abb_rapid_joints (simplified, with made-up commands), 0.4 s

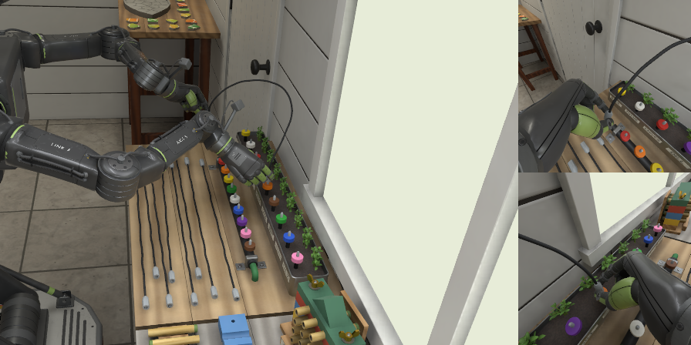R joints 75 23 -76 72 23 -77 134, 717 -158 111, 62 28 -74, 40 -92 -1, 1, tips 18 35 125, 21 57 126, 7 45 63, -10 43 56, -22 41 51. L joints 87 25 -87 102 37 -100 150, 591 90 167, 57 -29 -77, -42 -91 2, 2, tips 14 -35 124, 16 -60 125, 6 -45 63, -10 -43 56, -22 -42 51. Torso joints 393. Base. Camera 342 -1418 936, 23 82 -53, 97 -22 9
T_ROB_R: MoveAbsJ [75.0,22.5,-76.4,72.1,23.0,-77.4,134.0], v10, fine, tool0;
T_ROB_R: g_MoveTo 1.4;
T_ROB_R: Set_thumb [17.7,34.8,124.6];
T_ROB_R: Set_index [21.2,57.4,126.3];
T_ROB_R: Set_middle [6.5,45.0,63.0];
T_ROB_R: Set_ring [-10.2,43.3,55.8];
T_ROB_R: Set_little [-21.7,41.4,51.1];
T_ROB_L: MoveAbsJ [87.3,25.2,-86.6,102.0,37.1,-100.0,149.8], v10, fine, tool0;
T_ROB_L: g_MoveTo 2.2;
T_ROB_L: Set_thumb [14.5,-35.0,124.1];
T_ROB_L: Set_index [15.7,-59.7,124.8];
T_ROB_L: Set_middle [6.5,-44.7,62.6];
T_ROB_L: Set_ring [-10.2,-43.3,55.9];
T_ROB_L: Set_little [-21.9,-41.9,50.8];
Set_torso [393.5];
Set_base [0.0,0.0,0.0];

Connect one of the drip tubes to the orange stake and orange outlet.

T_ROB_R: MoveAbsJ [77.5,19.1,-76.1,65.6,28.5,-80.6,125.9], v80, fine, tool0;
T_ROB_R: g_MoveTo 0.0;
T_ROB_R: Set_thumb [23.8,70.3,106.6];
T_ROB_R: Set_index [24.2,21.4,104.3];
T_ROB_R: Set_middle [6.5,45.1,62.9];
T_ROB_R: Set_ring [-10.4,43.6,55.5];
T_ROB_R: Set_little [-21.3,41.4,51.1];
T_ROB_L: g_MoveTo 0.0;
T_ROB_L: Set_thumb [15.4,-41.8,122.2];
T_ROB_L: Set_index [16.6,-53.0,122.7];
T_ROB_L: Set_middle [6.4,-44.8,63.4];
T_ROB_L: Set_ring [-10.3,-43.6,55.8];
T_ROB_L: Set_little [-21.5,-41.9,50.8];
Set_base [0.1,-0.1,0.0];
